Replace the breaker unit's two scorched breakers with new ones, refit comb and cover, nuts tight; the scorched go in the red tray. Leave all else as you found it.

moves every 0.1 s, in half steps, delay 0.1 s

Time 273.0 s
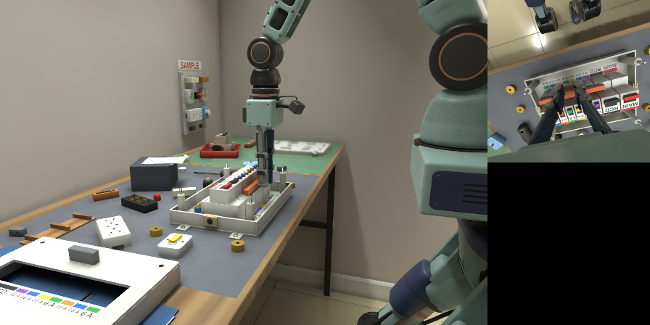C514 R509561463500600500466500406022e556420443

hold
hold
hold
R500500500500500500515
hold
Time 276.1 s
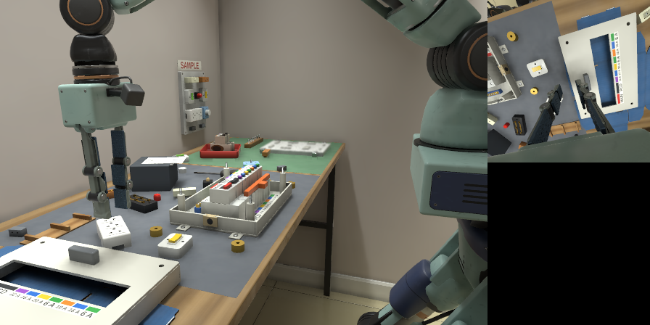C514 R443550389501600500466501406035e521443411

R461514457
R476514477
R491508491
hold
R500498500
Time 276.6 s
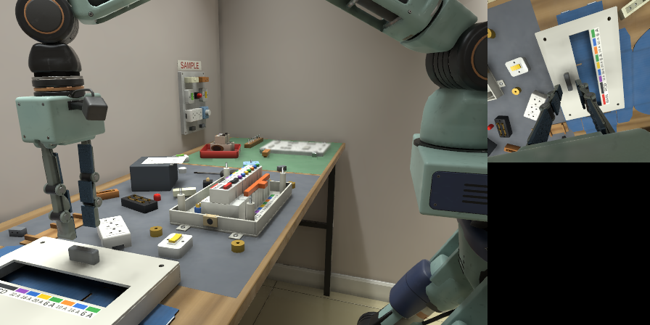C514 R436553380501600500466501406035e514454405

hold
hold
R500504500
R500508502
R500516502
R498522502
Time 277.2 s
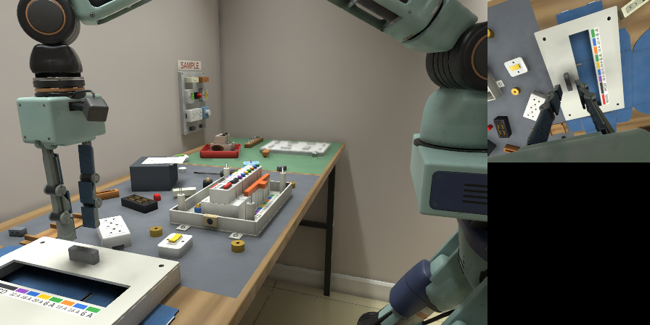C514 R436553380501600500466500406035e514454405

R498532502500498502500
R500538502
R502536502
R500528500
R500520500
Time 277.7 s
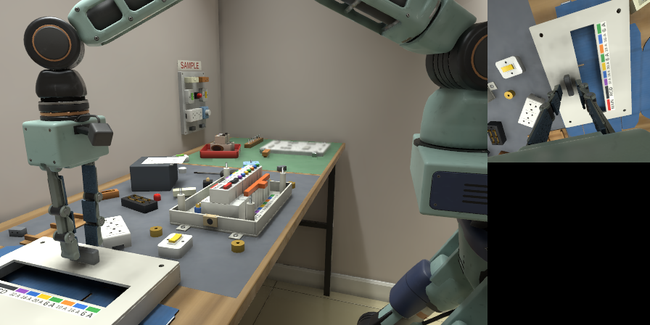C514 R436562381500600500467500406035e512457405

R500512500
hold
hold
R500500500500500500465
hold
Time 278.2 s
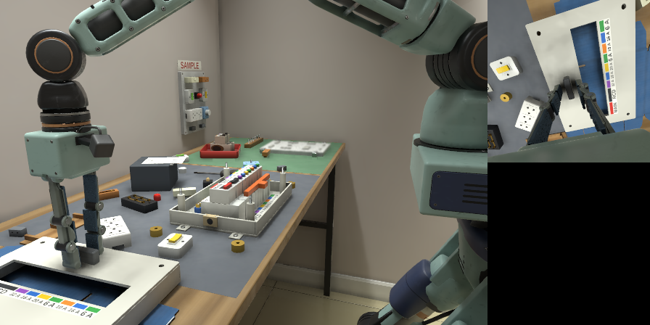C514 R436565381500600500467500406035e512458405

hold
hold
hold
hold
hold
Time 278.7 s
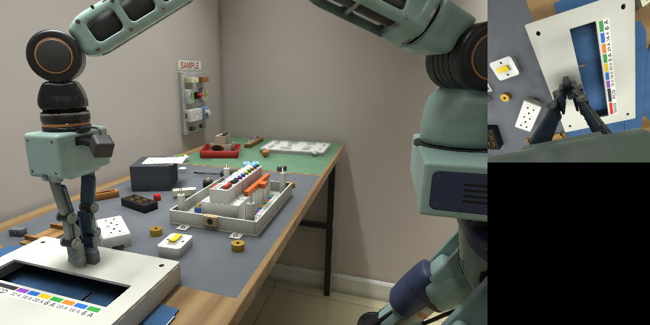C514 R436565381500600500467500406013e512458405

hold
hold
hold
R500488500
R500476500
R498454498
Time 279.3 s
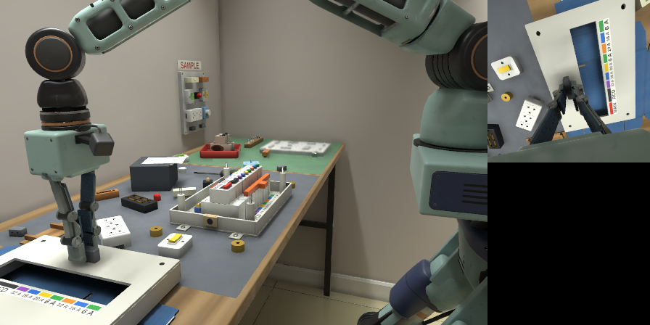C514 R436563381500600501467501406013e512458405

R500436500498500500500
R501422504498498500500
R504420510498494500500
R512432526500482500500
R525452547500472500500
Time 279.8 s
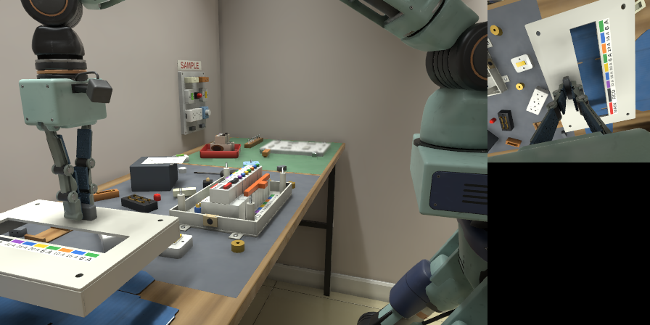C514 R436546382500600500471500404013e516450406

R537472569500462500500
R543486584498456500500
R549494592498452498500
R549498592500452498500
R549500594500452500500
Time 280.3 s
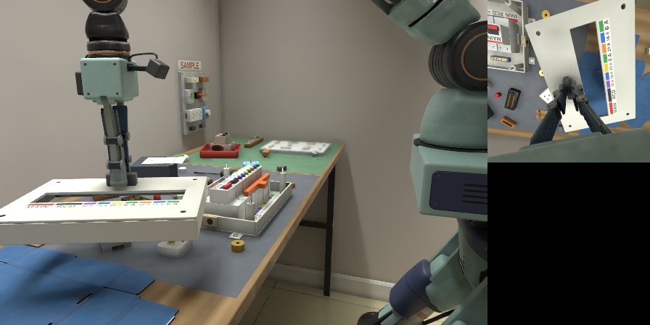C514 R447541403500600500511500401013e525438419

R551498591500454500500
R551496593500452500500e542478560
R549498594500452498500
R549498596500452498500
R549498594500452500500
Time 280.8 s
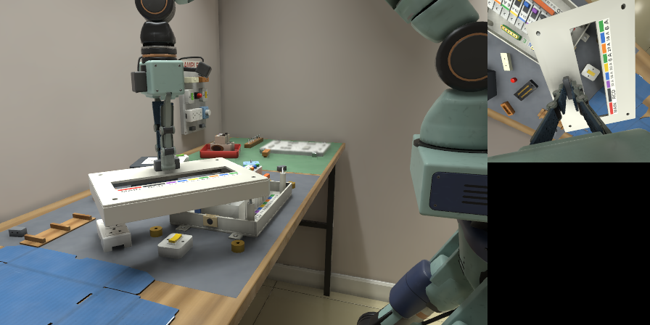C514 R460541429500600500554500416013e537430435

R549498592500452500500
R548498590500452498500
R549500592500454498500
R546500588500456500500
R538504573500462500500
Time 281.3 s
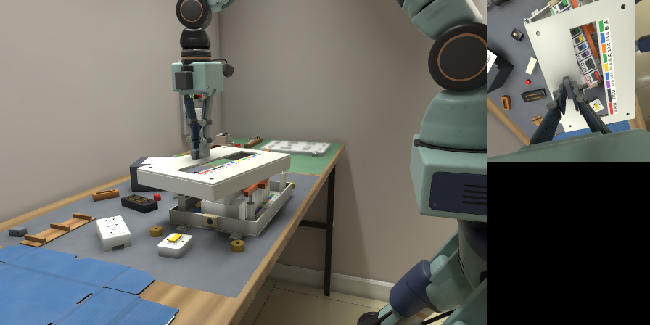C514 R472541452500600500583500445013e548427447

R531510556500470498500
R519518533500482498500
R508522515
R503518504500498500500
R500510500
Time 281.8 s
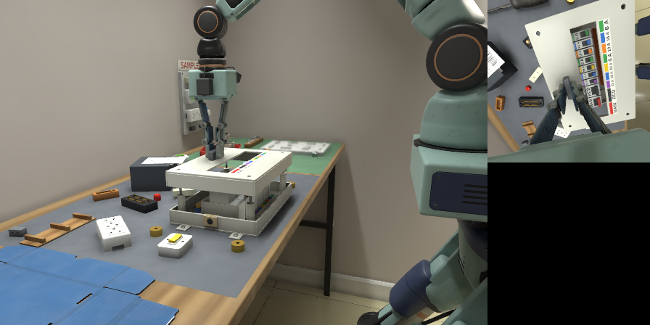C514 R479545466500600500594500466013e553428454

R500504500
hold
R500498500500500498500
hold
hold
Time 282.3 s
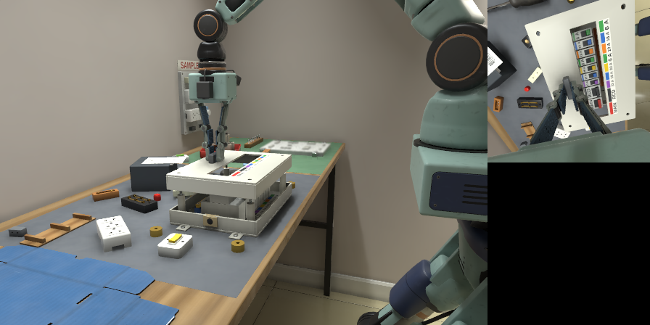C514 R479546466500600500594500466013e552429455

R500500500
R500502500
R502504500
R502506500
R502512500
R502518500
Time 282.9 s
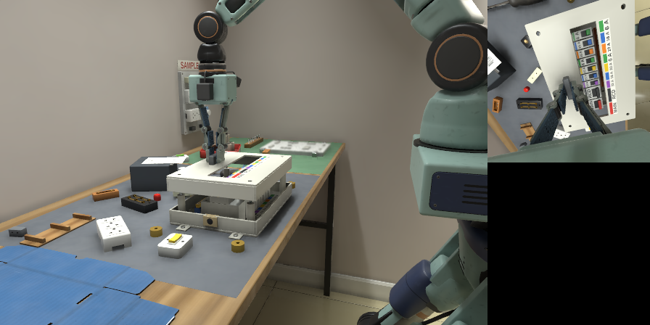C514 R479547466500600500594500466013e552429455

R502522500
R502522500
R502520500
R500516500
R500510500
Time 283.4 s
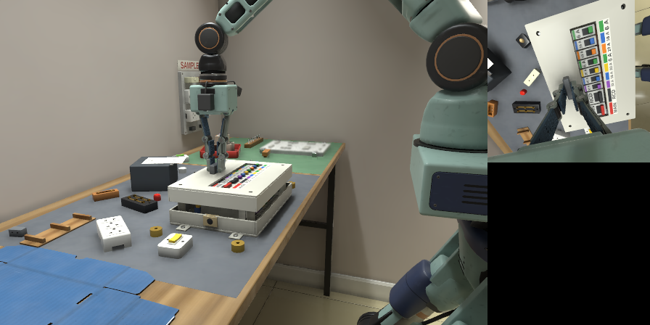C514 R479553466500600500594500466013e549432457

R500504500
hold
hold
hold
R500500500
R500502500
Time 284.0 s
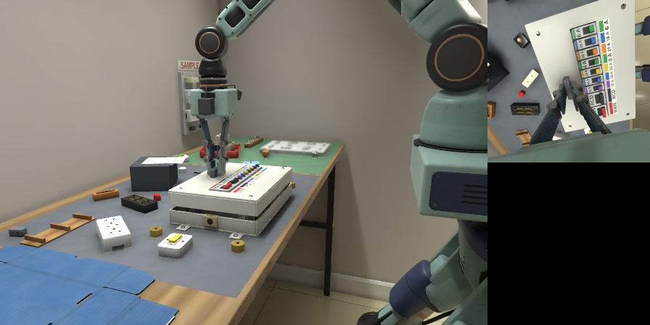C514 R479555466500600500594500466013e549432457

R500506500
R500508500
R500508500
R502506500
hold
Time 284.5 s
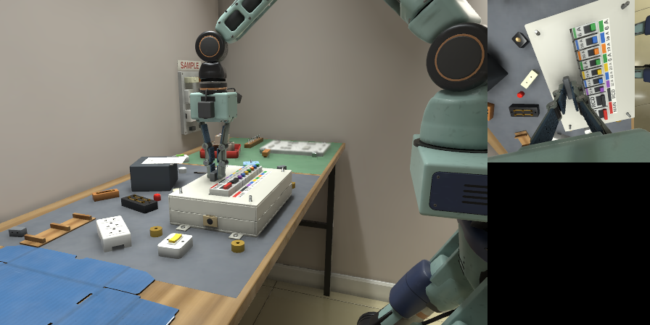C514 R479557466500600500594500466013e548433458

R502504500500502500521
hold
R500502500500500500500
hold
hold
hold
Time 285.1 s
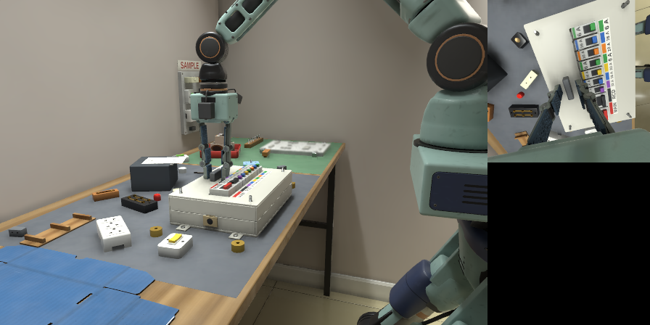C514 R479557466500600500594500466034e548433458

R500490500
R504478501500498500500
R516466510500492500500
R530460524500486500500
R553464540500476500500
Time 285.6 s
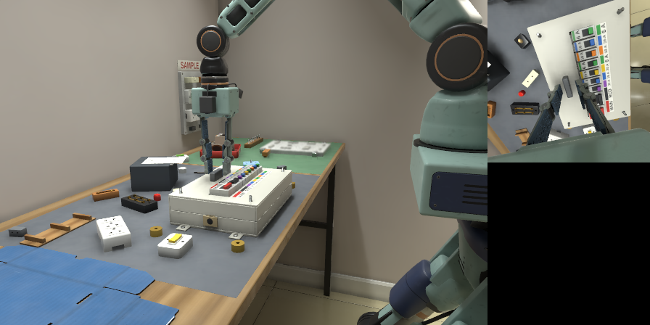C514 R481553467500600500595500468034e551431457

R575478553500468500500
R587490563500464500500
R596496570500462500500
R594502568500464500500
R591510567500462500500
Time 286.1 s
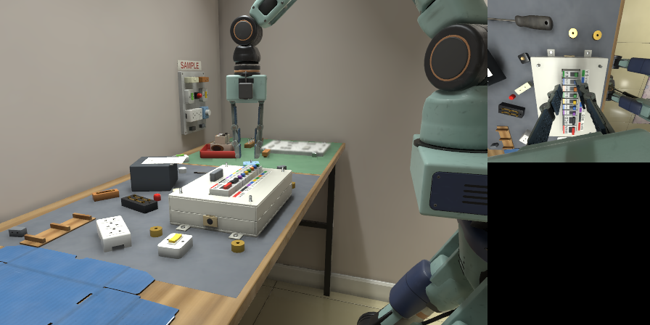C514 R501548482500600500600500497034e568425460

R586528561500462498500e554510534
R573546553500464500500
R562564545500464500500
R548568533502468500500
R532556523502478500500
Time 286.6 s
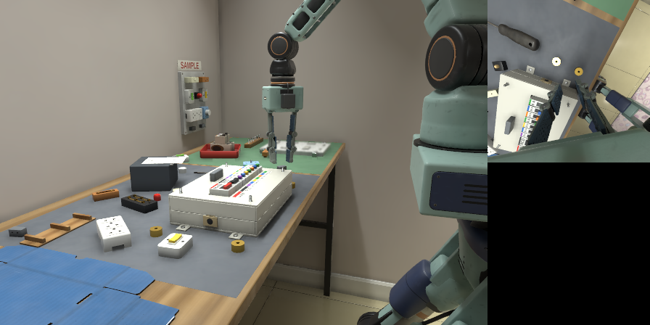C514 R521555497499600499596501528034e581428470

R520534513502488500500
R511516506502494500500
hold
hold
R498498500500500498500
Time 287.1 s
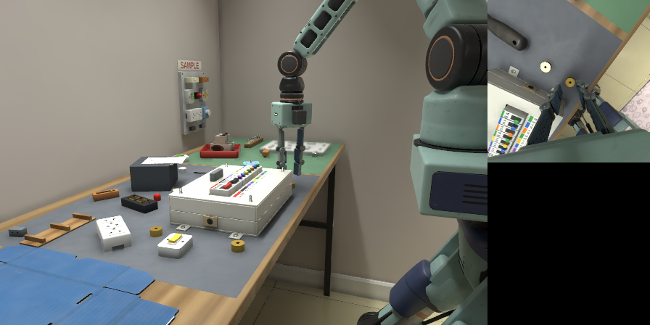C514 R528566501500600500591500542034e582433475

hold
R500500500
hold
R502504500
R500506502
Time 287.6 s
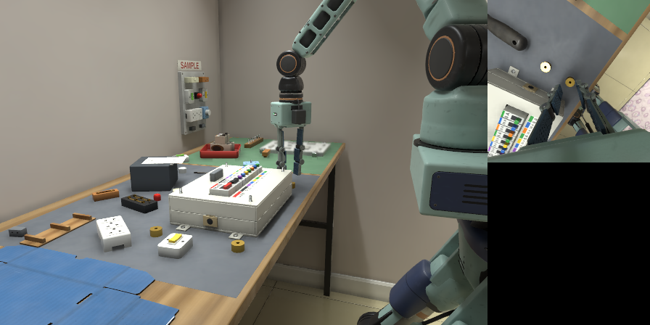C514 R528566501500600500591500542034e582433475

R502512502
R502518502
R502522502
R502524502
R504524501
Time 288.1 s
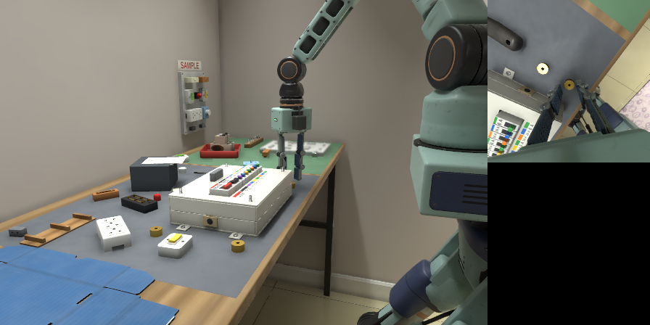C514 R528570502501600500591500542034e581435477

R502520500
R500514500
R500508500
hold
hold
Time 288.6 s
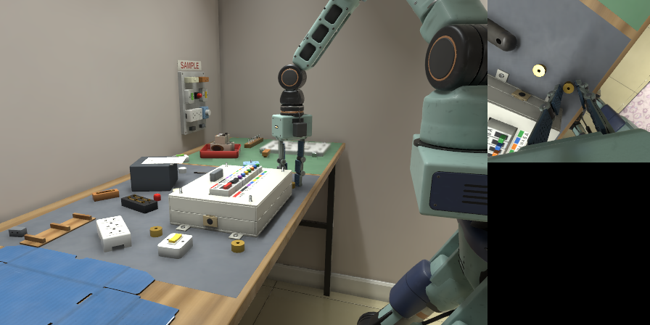C514 R529574502501600500591499542034e579437479

R500500500500500500478
hold
hold
hold
hold
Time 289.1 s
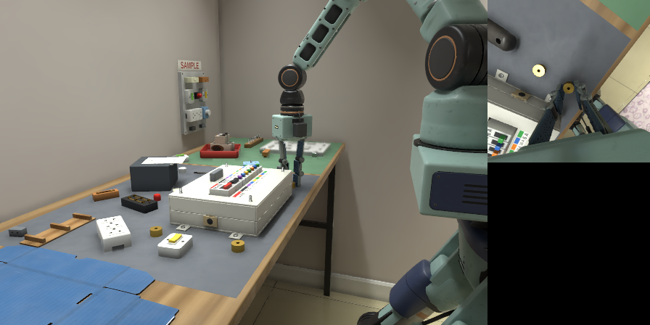C514 R529574502501600500591499542024e579437479

hold
hold
hold
R500492500
R500480500
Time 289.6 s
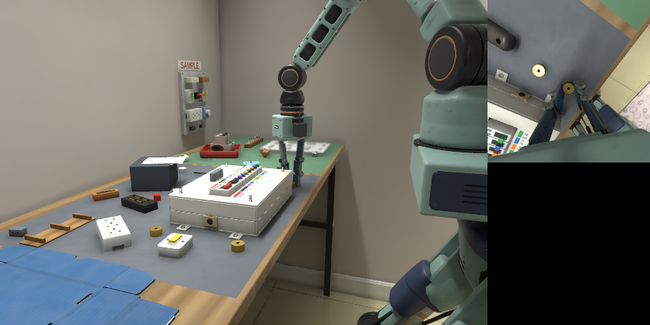C514 R529574502501600500591499542023e579437479

R500464500500498500500
R500448498500494500500
R495432491500482500500
R491424479498466500500
R484428462498446500500
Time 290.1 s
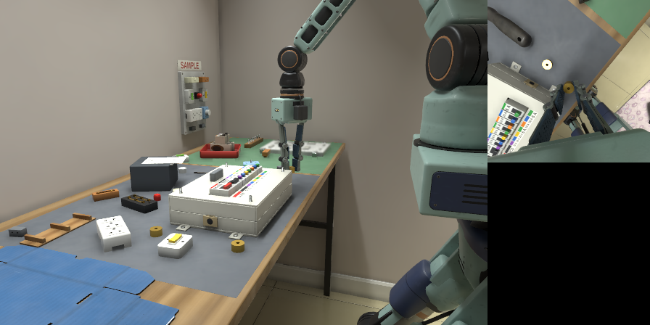C514 R528561501500600501586499551023e583431473

R477440445500430500500
R474464437500428500500
R474484437498436500500e518508511
R480498452498452500500e523522531
R488504472498472502500e517522530
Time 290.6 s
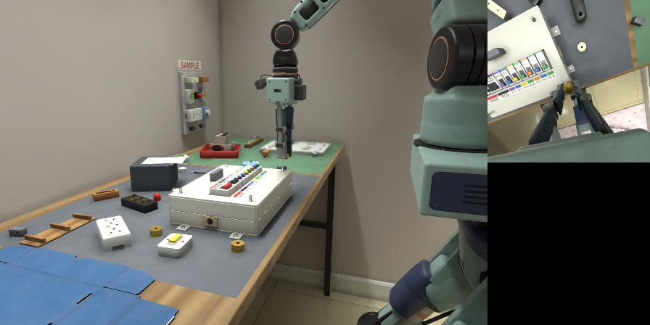C514 R522550485501600501542499591023e589426468

R494504485498486502500e511516519
R497502494e503508508
Re500502500
hold
R500500502
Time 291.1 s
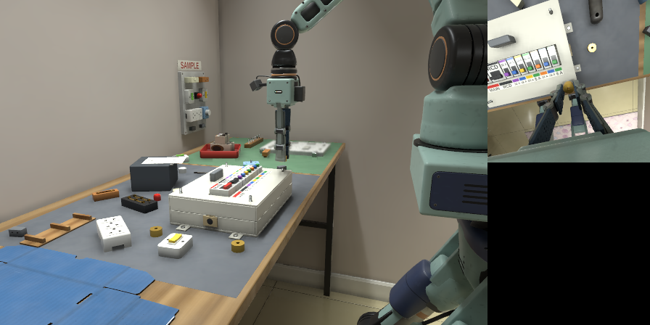C514 R521550483500600500533500594023e591429472

hold
R500502502
R502506500
R502508500
R502510500
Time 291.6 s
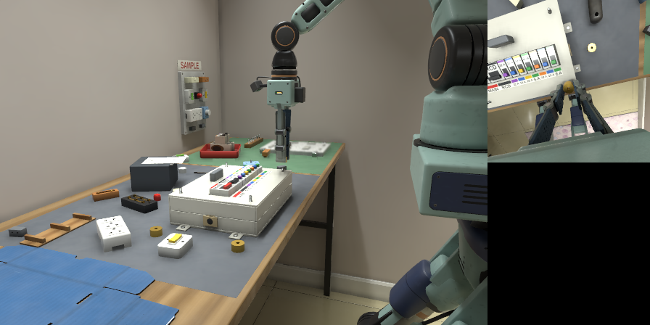C514 R521551483500600500533500594023e591429472

R502510502
R502512502
R502512500
R500512498
R500510500
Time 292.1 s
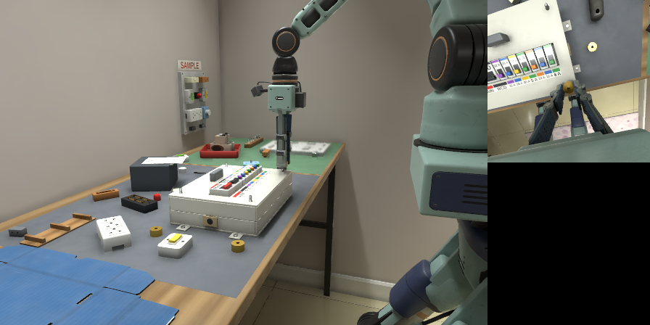C514 R521554483500600500533500594023e590431473

R500508500
hold
hold
R500500500
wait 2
R500504500
R500506500500506500500
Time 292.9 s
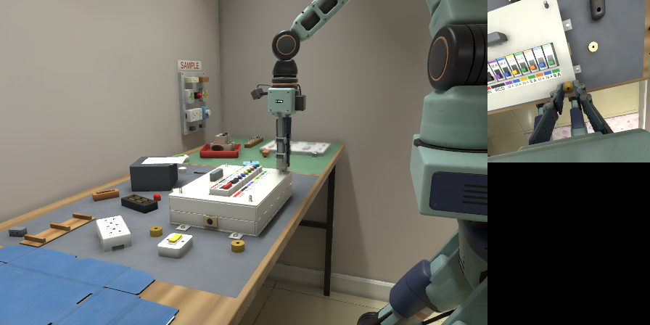C514 R521556483500600500533500594023e590431474

R500504500500532500500
R500502500500562498500
R500502500500590498500
R500502502498608498500
R500502502500616498500
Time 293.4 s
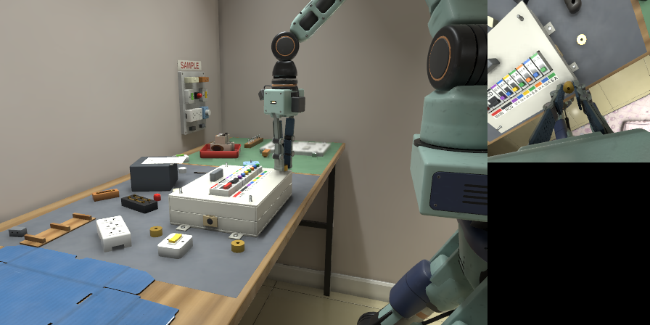C514 R521557483500600500569500572023e586428470

R500502502500616498500
R500502502500616498500
R502502502500616498500
R502502502500616498500e474488474
R502502502499618496500
